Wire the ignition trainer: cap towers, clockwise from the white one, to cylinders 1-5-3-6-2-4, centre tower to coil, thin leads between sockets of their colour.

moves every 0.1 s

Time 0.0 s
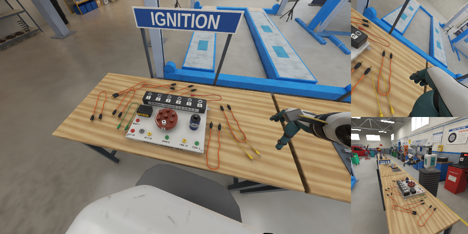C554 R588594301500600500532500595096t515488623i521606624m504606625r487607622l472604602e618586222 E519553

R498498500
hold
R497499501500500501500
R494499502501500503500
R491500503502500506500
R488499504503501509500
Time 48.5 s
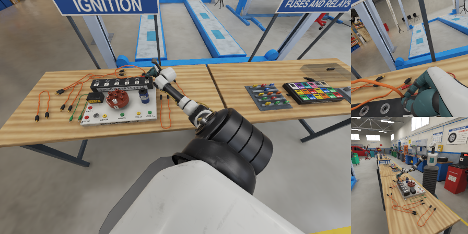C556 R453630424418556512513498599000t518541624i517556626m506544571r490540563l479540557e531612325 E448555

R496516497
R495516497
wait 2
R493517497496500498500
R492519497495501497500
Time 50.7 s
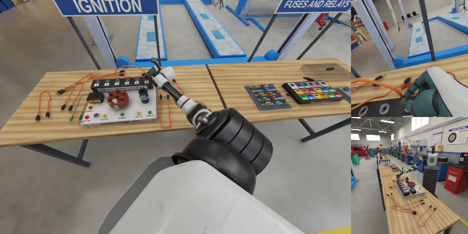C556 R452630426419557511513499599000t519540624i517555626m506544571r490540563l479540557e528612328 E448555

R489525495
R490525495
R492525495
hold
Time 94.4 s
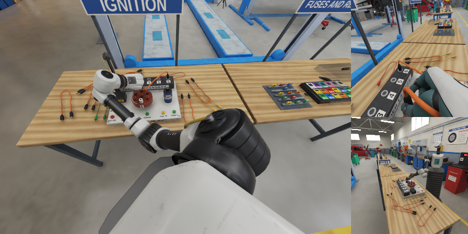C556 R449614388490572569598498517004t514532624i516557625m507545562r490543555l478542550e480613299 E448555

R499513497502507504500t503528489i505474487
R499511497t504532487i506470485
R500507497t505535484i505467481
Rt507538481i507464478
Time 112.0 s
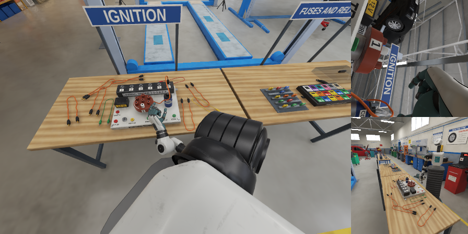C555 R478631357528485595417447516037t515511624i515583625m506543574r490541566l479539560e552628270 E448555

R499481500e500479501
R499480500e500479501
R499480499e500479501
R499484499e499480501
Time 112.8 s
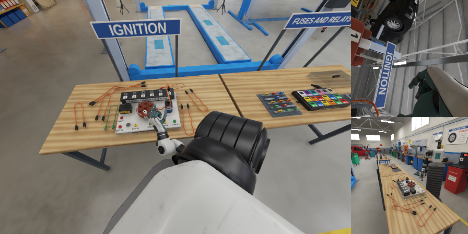C555 R477634358528485595417447516037t515511624i515583625m506543574r490541566l479539560e550629271 E448555

R499498500
hold
B498499501
B494495505
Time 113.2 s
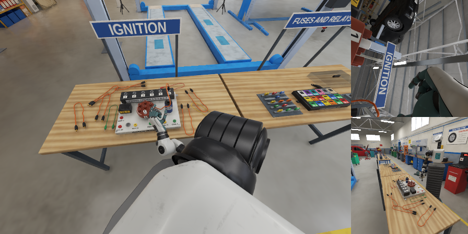C555 R477634358528485595417447516037t515511624i515583625m506543574r490541566l479539560e551628271 E448555

B489490511
B483485516
B478481520
B474477524
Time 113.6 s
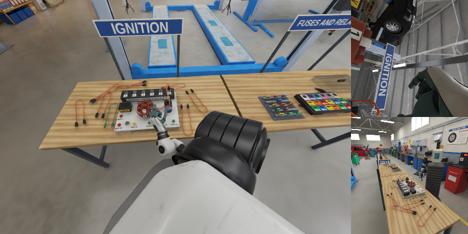C555 R477634358528485595417447516037t515511624i515583625m506543574r490541566l479539560e552628271 E448555

B471474527
B468472530
B466471531
B466470531
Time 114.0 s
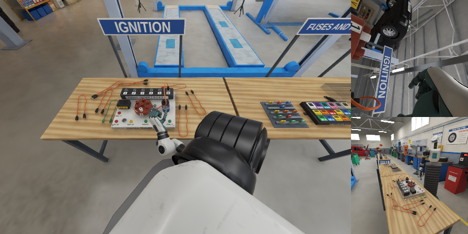C555 R477634358528485595417447516037t515511624i515583625m506543574r490541566l479539560e551628271 E448555

B467470531
B469473529
B471475527
B475478523
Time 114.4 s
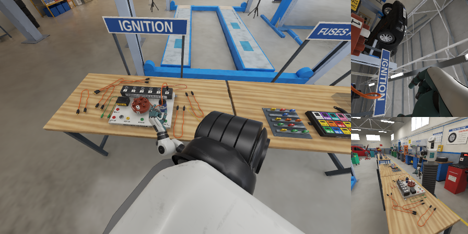C555 R476634358528485595417447516037t515511624i515583625m506543574r490541566l479539560e549628271 E448555

B479481519
B484486515
B490491510
B495496505
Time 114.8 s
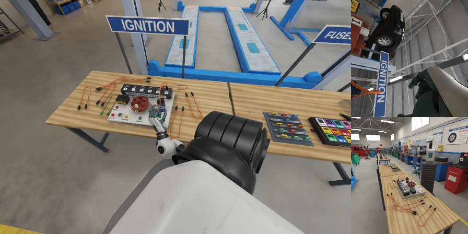C555 R476634358528485595417447516037t515511624i515583625m506543574r490541566l479539560e549629271 E448555

hold
hold
hold
hold
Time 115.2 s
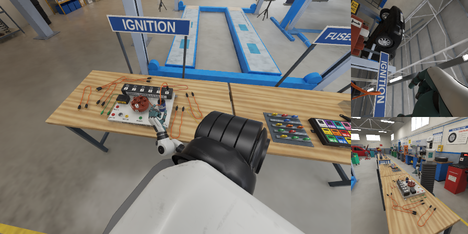C555 R477634358528485595417447516037t515511624i515583625m506543574r490541566l479539560e551628271 E448555

R502506500498495496500
R503513500495489492500
R504518501493483488500
R504520503492480486500
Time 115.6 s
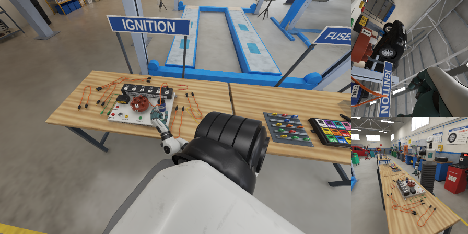C555 R477638358516488598412454509037t515511624i515583625m506543574r490541566l479539560e559625275 E448555

R503516509492480485500
R500508516493482487500
R497503519495487491500
R496502518497492494500
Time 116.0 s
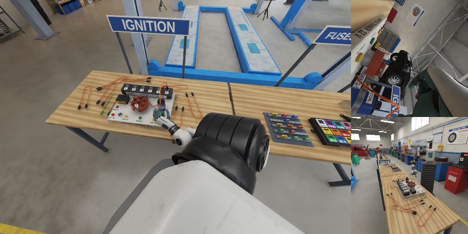C555 R477644363487498599405472487037t515511624i515583625m506543574r490541566l479539560e571615290 E448555

R496502515498496497500
R497502512
R497500507
R498499503
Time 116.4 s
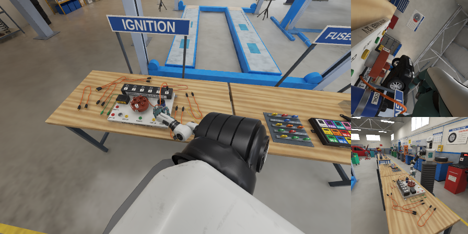C555 R476646369482501598405475483037t515511624i515583625m506543574r490541566l479539560e571614295 E448555

hold
hold
R499498504
R498498509
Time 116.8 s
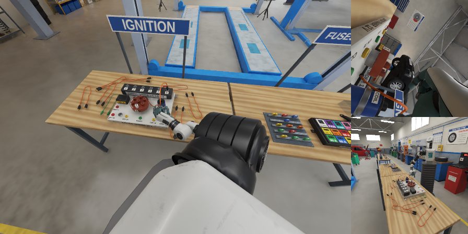C555 R476646371482501598405476483037t515511624i515583625m506543574r490541566l479539560e571613295 E448555

R497499512
R497499512
R498499512
R498498512
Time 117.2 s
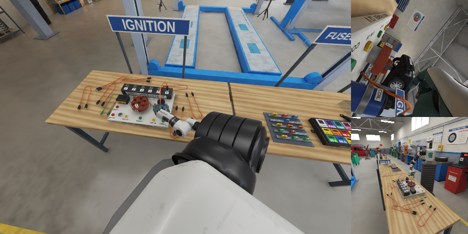C555 R475646376482501598405475483037t515511624i515583625m506543574r490541566l479539560e569613299 E448555

R497498514
R496499517
R495499518
R495499518
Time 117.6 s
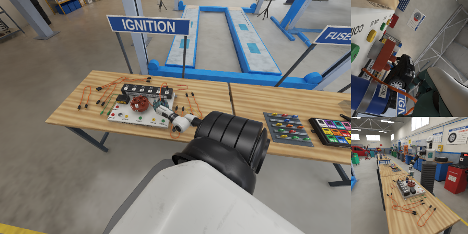C555 R474646383482501598405475483037t515511624i515583625m506543574r490541566l479539560e566613303 E448555

R496499516
R497499513
R498498507
R499498502
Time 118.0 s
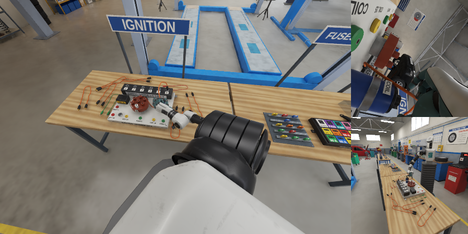C555 R473646388482501598405475483037t515511624i515583625m506543574r490541566l479539560e564613306 E448555

Rm500501500
hold
Rt500503500i500497500
Rt500505500i500495500
Ri500495500
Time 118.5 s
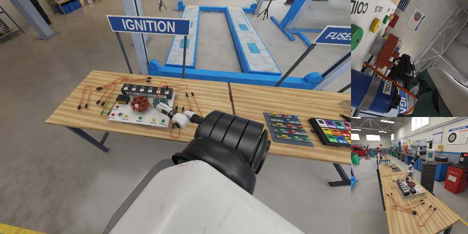C555 R473645388482501598405475483036t515512624i515581625m506544574r490541566l479539560e564613306 E448555

Rt500504500i500495500
Rt500504500i500495500
Ri500495500
Rt500504500i500495500
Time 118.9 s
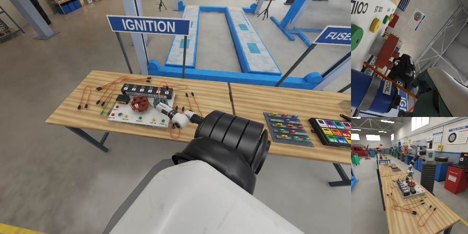C555 R473645388482501598405475483028t515517624i515575625m506544574r490541566l479539560e564613306 E448555

Rt500504500i500495500
Rt500504500i500495500
Rt500504500i500495500
Rt500504500i500495500
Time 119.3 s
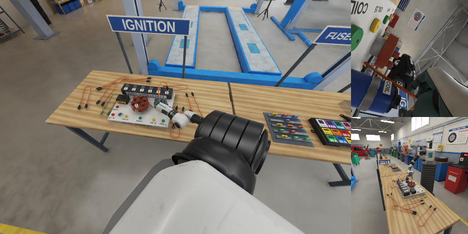C555 R473646388482501598405475483020t515522624i515568625m507544574r490541566l479539560e564613306 E448555

Rt500505500i500495500
Rt500505500i500495500
Rt500505500i500495500
Rt500505500i501495500
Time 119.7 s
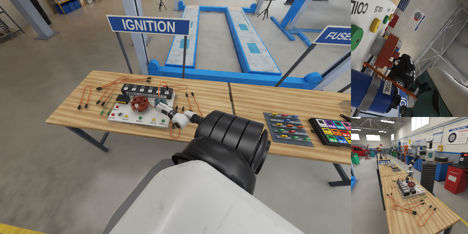C555 R473646388482501598405475483011t515527625i515562625m507544574r490541566l479539560e564613306 E448555

Rt500505500i501495500
Rt500505500i501495500
Rt500505500i500495500
Rt500505500i500495500
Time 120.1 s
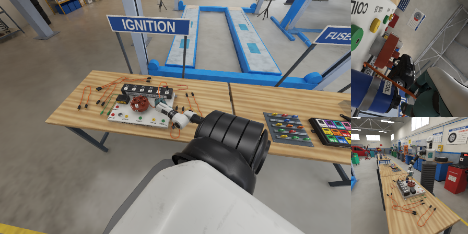C555 R473646388482501598405475483002t515533625i516557626m507544574r490541566l479539560e564613306 E448555

Rt499505500i500495500
Rt500505500i501495500
Rt500505500i501494499
Rt500505500i501494498
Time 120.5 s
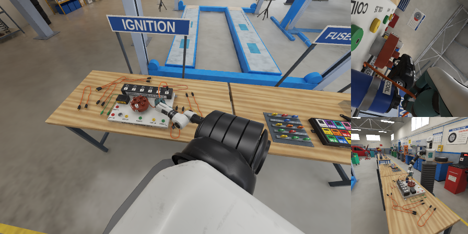C555 R473646388482501598405475483000t515538625i517551626m507544574r490541566l479539560e564613306 E448555

Rt500506500
Rt500508499
Rt500508499
Rt501506498i501496499
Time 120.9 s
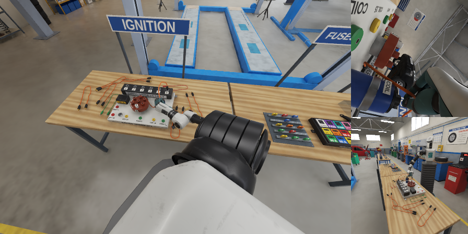C555 R473646388482501598405475483000t515541626i517552626m507544574r490541566l479539560e564613306 E448555

Rt502511495i502490496m500500498r500500498l500500498
Rt502519493i503481493m500500497r500500497l500500497
Rt502521492i503479491m500500497l501500497
Rm500500497r500500497l501500497
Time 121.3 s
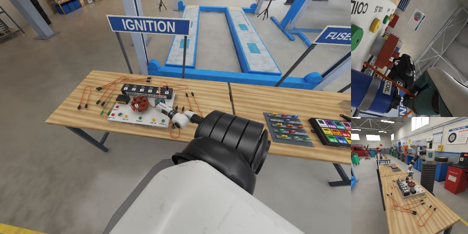C555 R473646388482501598405475483000t515543625i518552626m507544572r490540564l479539557e564613306 E448555

Ri502480491m500500497r500500497
Rm500500497l500500498
Rm500500497r500500497l500500498
Rm500500497l500500498
Rm500500497r500500497l500501498
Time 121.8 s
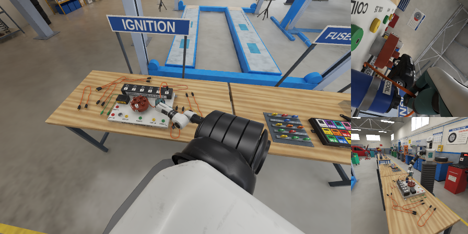C555 R473646388482501598405475483000t513543625i517551626m507544567r491540560l479539554e564613306 E448555

Rm500500497r500501497l500501498
Rm500500497
Rm500501498l500501499
Rr499501499
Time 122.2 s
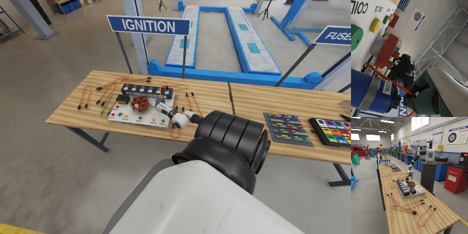C555 R473646388482501598405475483000t513543625i517551626m507544564r491541557l479540552e564613306 E448555

Rl500501499
Rr499501499l500501499
R501498498r500501499
R505495495r500501499
R511491492
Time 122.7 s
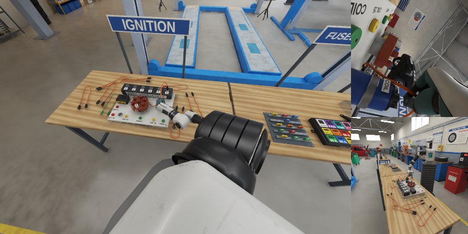C555 R475645387482501598405476483000t513543625i517551626m507545563r490542556l478542550e565612306 E448555

R515489489r500501500
R518489487
R522490485
R525492483
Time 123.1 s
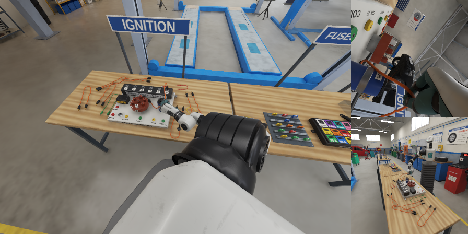C555 R484641381482501598405476483000t513543625i517551626m507545563r490543556l478542550e574605306 E448555

R526494482
R524495483
R521497485
R517498487
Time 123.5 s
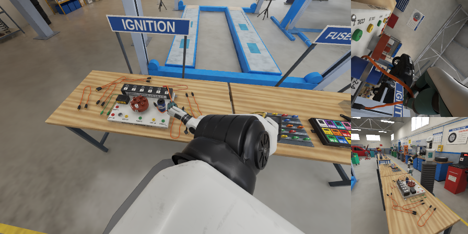C555 R493640375482501598405475483000t514543625i517551626m507545563r490543556l478542550e582596306 E448555

R513498488
R509497490
hold
R500498495
